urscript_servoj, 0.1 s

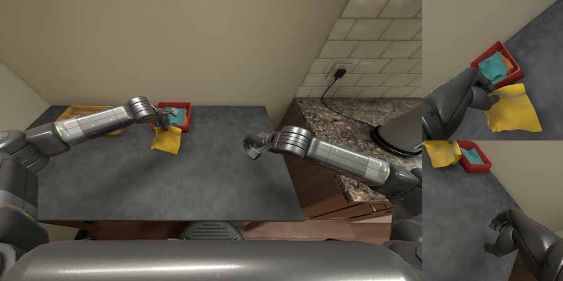R joints 47 56 -62 133 39 -74 51, 380 -163 102, 0 0 -100, 94 34 0, 38, tips 15 20 124, 21 73 125, 4 74 125, -12 74 122, -28 76 109. L joints 72 49 -84 102 44 -65 64, 531 217 88, 0 0 -100, -100 -3 0, 0, tips 17 -36 124, 22 -51 126, 2 -48 126, -13 -47 122, -28 -49 109. Torso joints 370. Base. Head 0 53. Camera 68 0 594, 60 0 -80, 0 -100 0
servoj([0.8204, 0.9855, -1.0844, 2.3173, 0.6722, -1.2846, 0.8927]) # right
rq_move(154) # right
set_thumb([0.015, 0.020, 0.124]) # right
set_index([0.021, 0.073, 0.125]) # right
set_middle([0.004, 0.074, 0.125]) # right
set_ring([-0.012, 0.074, 0.122]) # right
set_little([-0.028, 0.076, 0.109]) # right
servoj([1.2488, 0.8557, -1.4717, 1.7764, 0.7641, -1.1288, 1.1086]) # left
rq_move(255) # left
set_thumb([0.017, -0.036, 0.124]) # left
set_index([0.022, -0.051, 0.126]) # left
set_middle([0.002, -0.048, 0.126]) # left
set_ring([-0.013, -0.047, 0.122]) # left
set_little([-0.028, -0.049, 0.109]) # left
set_torso([0.370])
set_base([0.000, 0.000, 0.0000])
set_head([0.0005, 0.9182])

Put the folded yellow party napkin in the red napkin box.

servoj([0.8216, 0.9855, -1.0837, 2.3179, 0.6740, -1.2858, 0.8926]) # right
set_middle([0.005, 0.074, 0.125]) # right
set_ring([-0.012, 0.074, 0.121]) # right
servoj([1.2789, 0.8282, -1.4730, 1.7244, 0.7871, -1.1252, 1.0885]) # left
set_thumb([0.019, -0.072, 0.106]) # left
set_index([0.019, -0.030, 0.116]) # left
set_middle([0.006, -0.037, 0.119]) # left
set_ring([-0.013, -0.048, 0.122]) # left
set_base([0.000, 0.000, -0.0001])
